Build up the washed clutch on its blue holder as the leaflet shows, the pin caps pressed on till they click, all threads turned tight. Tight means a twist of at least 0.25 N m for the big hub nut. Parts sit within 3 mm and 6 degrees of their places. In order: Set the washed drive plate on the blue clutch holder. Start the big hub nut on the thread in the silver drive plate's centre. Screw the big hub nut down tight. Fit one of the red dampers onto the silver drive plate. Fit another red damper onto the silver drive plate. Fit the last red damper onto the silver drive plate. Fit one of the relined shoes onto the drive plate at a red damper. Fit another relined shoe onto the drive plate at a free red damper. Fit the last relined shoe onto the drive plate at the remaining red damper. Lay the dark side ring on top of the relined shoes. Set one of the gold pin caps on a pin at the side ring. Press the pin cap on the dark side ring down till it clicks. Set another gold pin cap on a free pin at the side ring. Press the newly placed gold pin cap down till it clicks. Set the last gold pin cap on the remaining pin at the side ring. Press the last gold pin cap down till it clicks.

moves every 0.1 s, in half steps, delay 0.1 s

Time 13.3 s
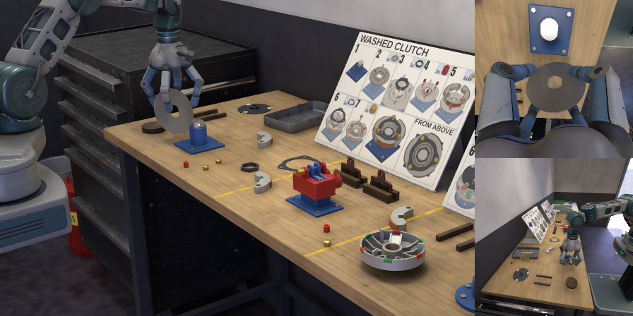C520 R447637730499600499401499514087t500444658i551500658m500550658r448500658e403556676

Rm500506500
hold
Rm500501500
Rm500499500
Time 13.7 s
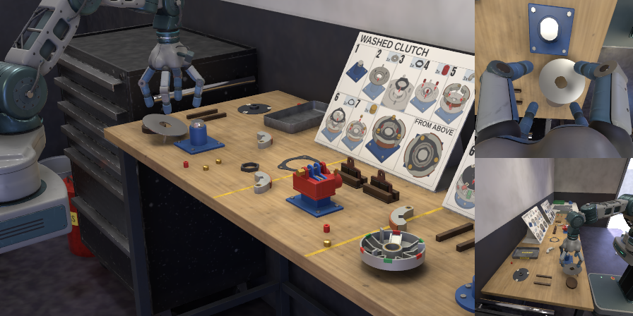C520 R446637730499600499401499514106t500438658i561500657m500562658r438500658e402556676

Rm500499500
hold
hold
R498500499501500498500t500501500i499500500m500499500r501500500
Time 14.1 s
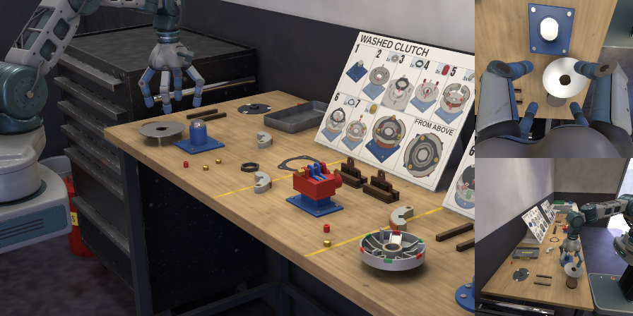C520 R447637730499600499401499514105t500438658i561500657m500562658r438500658e403556676

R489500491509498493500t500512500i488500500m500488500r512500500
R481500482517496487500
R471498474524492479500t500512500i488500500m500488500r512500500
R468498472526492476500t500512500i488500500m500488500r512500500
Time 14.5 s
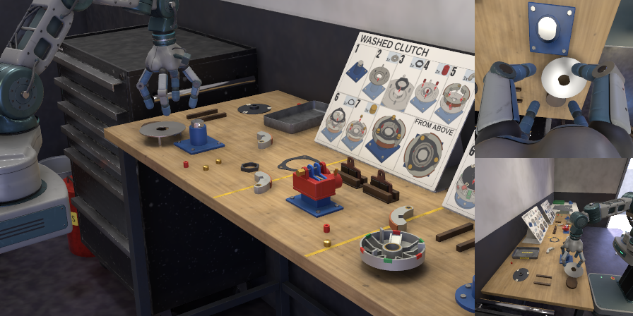C520 R444637728505600508401505512086t500448658i552500658m500553658r448500658e394549669

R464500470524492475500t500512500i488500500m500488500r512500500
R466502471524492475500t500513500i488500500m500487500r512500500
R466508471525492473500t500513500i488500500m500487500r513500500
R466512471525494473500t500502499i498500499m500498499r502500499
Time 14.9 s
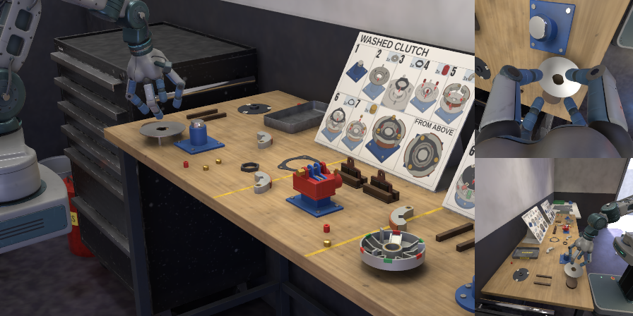C520 R438637723520595524402519508061t500461658i540500658m500541658r459500658e382543659

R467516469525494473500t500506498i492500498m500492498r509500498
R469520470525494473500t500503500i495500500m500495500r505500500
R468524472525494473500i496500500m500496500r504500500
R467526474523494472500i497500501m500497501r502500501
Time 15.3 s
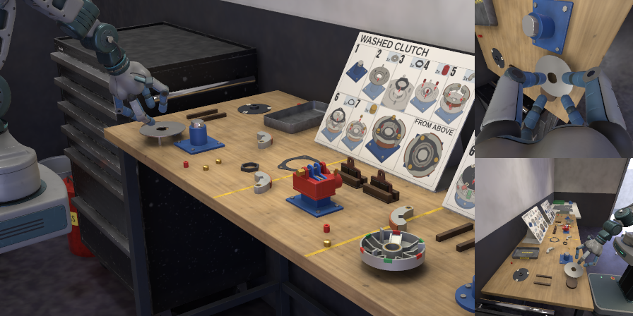C520 R432640717536583543407536509044t500469657i532500657m500532657r468500657e370539650

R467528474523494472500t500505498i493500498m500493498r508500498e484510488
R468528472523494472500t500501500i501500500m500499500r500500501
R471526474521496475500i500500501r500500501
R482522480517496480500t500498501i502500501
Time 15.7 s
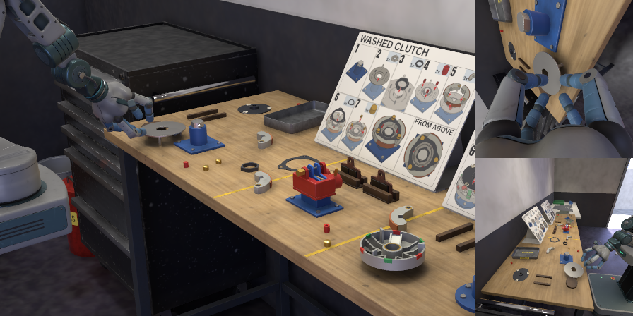C520 R424646711550563559417554513037t500472657i528500656m500528657r472500657e369542648

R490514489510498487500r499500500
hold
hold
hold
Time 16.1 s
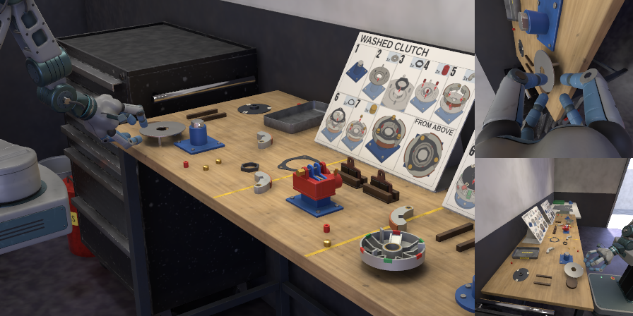C520 R422648709554556563421559515040t500471658i529500657m500529657r471500658e371544649

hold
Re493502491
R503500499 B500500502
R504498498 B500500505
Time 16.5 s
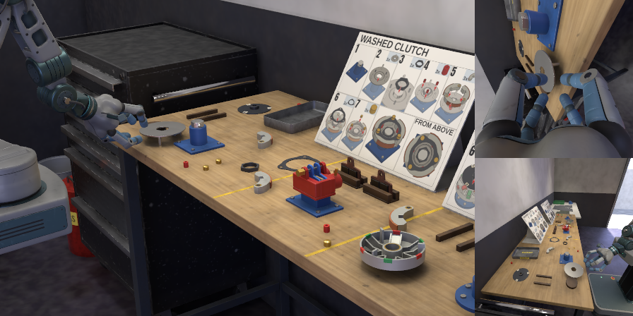C520 R422648709554556563421559515040t500471658i529500657m500529657r471500657e371544649

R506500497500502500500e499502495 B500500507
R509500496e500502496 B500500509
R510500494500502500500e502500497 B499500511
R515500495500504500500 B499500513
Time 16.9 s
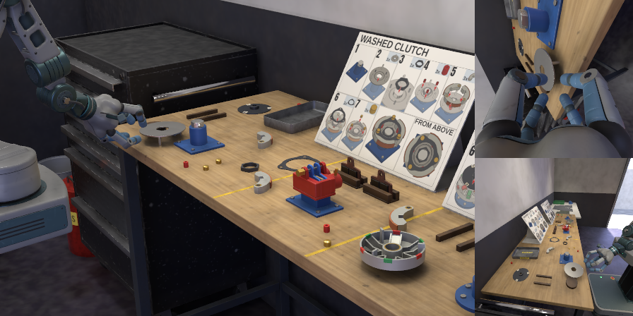C520 R421648709553556564420559515040t500471658i529500657m500529657r471500657e370545648

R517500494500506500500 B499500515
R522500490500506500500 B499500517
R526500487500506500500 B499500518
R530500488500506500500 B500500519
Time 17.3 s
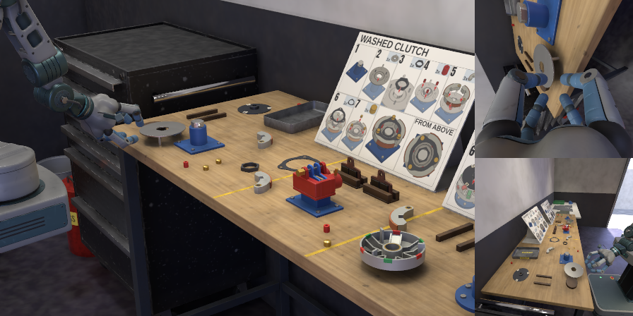C520 R419648710552556565420559514040t500471658i529500657m500529657r471500657e368545648

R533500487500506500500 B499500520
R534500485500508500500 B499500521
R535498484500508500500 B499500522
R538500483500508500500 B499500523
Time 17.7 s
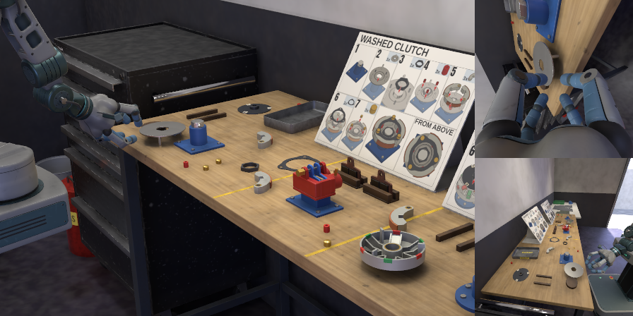C520 R418648711551556565420559513040t500471658i529500657m500529657r471500657e367545648

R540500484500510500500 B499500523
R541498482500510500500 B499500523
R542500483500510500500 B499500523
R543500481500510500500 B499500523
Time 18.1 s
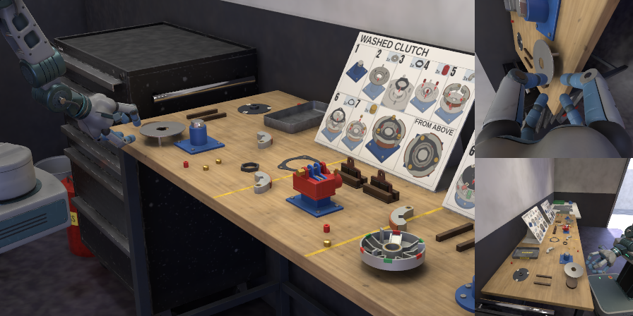C520 R417648711551556565420559512040t500471658i529500657m500529657r471500657e366546647

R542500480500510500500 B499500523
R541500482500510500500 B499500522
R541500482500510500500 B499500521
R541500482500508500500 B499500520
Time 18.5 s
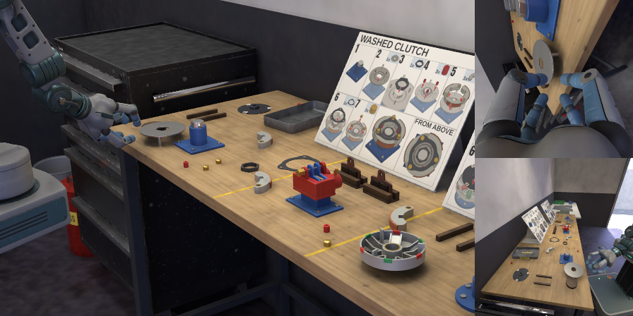C520 R417648711551556565420559512040t500471658i529500657m500529657r471500657e365546647

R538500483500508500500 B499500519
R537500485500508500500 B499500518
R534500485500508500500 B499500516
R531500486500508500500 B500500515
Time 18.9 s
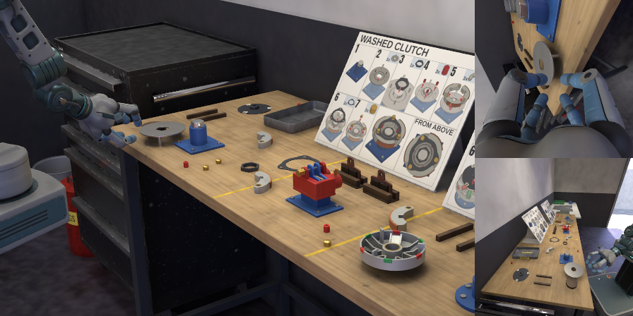C520 R418648711551556565420558513040t500471658i529500657m500529657r471500657e365547646

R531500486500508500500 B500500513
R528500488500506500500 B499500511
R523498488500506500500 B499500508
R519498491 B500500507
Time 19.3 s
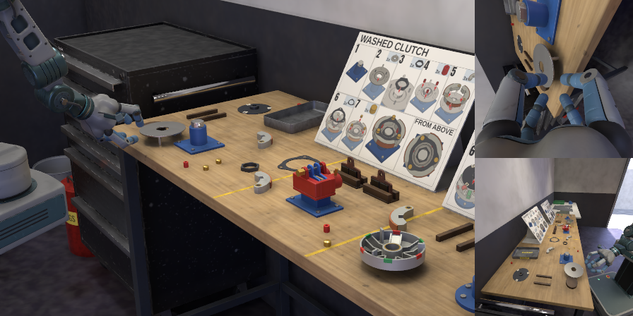C520 R420648710552556565420558514040t500471658i529500657m500529657r471500657e365547646

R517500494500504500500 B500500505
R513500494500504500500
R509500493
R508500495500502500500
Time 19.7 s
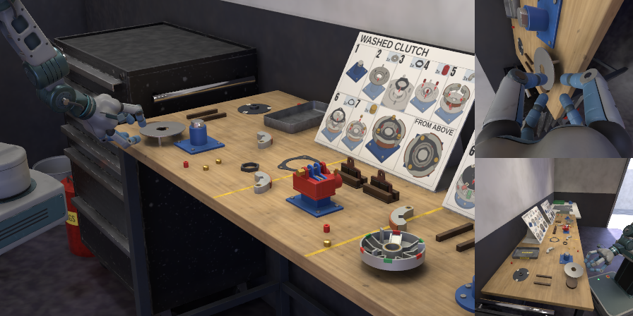C520 R421648709553556564420558515040t500471658i529500657m500529657r471500657e365547646

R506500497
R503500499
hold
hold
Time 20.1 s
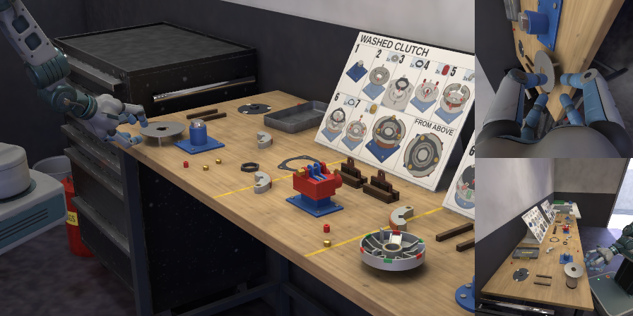C520 R422648709553556563420558516040t500471658i529500657m500529657r471500657e366547646

R495504504500508500500t500502499i497500499m500498499r503500499
R489510510500516500500t500508497i488500496m500489496r512500496
R486512515500520500500t500503499i496500499m500497499r504500499
R489510515498522499500t500508497i488500495m500488495r512500495
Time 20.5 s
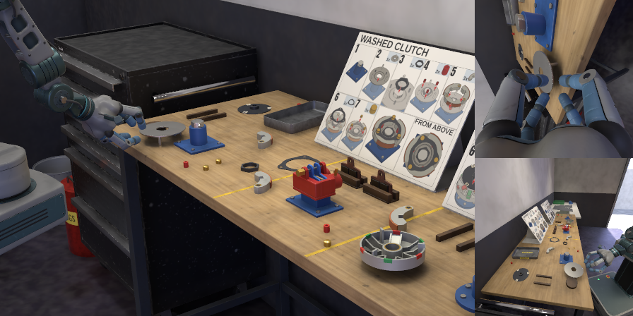C520 R421650710558556559421558521030t500475656i523500656m500524655r476500656e364547649

R491508516499522497500t500499501i500500501m500501501r500500501
R492508518502522497500t500505498i492500497m500492497r508500497
R493510519502522497500t500495503i508500504m500507504r493500504
R498510520502522497500t500496502i507500503m500506503r493500503
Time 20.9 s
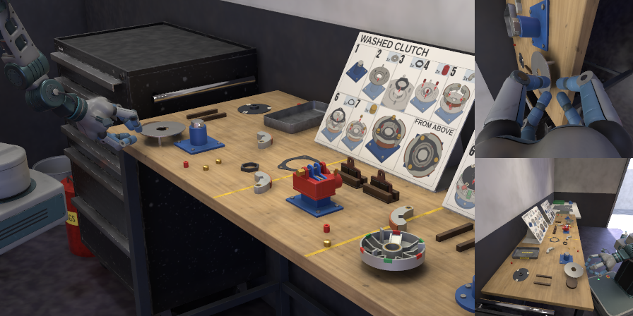C520 R420652714567555549427559534022t500478655i518500654m500519654r482500654e355552661

R503508523502522497500
R511506525502520497500
R515504523501512498500
R520502517
